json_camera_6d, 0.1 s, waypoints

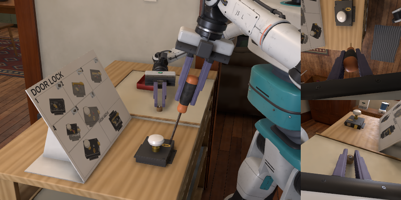R 38 13 1381, -3 74 -67, -100 -3 1, 19. L 90 -7 871, -26 87 41, 96 28 1, 29. Base. Camera 610, 2 -91 -40
{"right": {"position": [0.038, 0.013, 1.381], "rotation": [0.015, -0.670, -0.743, -0.999, -0.031, 0.008], "gripper": 0.019}, "left": {"position": [0.090, -0.007, 0.871], "rotation": [0.105, -0.397, 0.912, 0.959, 0.283, 0.013], "gripper": 0.029}, "base": [0.000, 0.000, 0.000]}

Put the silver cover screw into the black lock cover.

{"right": {"position": [0.038, 0.013, 1.381], "rotation": [0.009, -0.669, -0.744, -0.999, -0.030, 0.014], "gripper": 0.000}, "left": {"position": [0.090, -0.007, 0.871], "rotation": [0.105, -0.397, 0.912, 0.959, 0.284, 0.013], "gripper": 0.001}, "base": [0.000, 0.000, 0.000]}
